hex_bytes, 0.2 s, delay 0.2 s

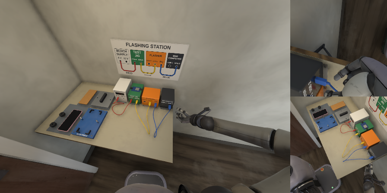R 217 550 361, -60 5 80, -2 100 -7, 14, tips 13 21 104, 12 58 106, 5 36 62, -8 34 55. Base. Camera 622, 0 74 67, 100 0 0

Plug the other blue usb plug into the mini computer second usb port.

7846CB776800800800D49800800800800800800800800800800800800800800800
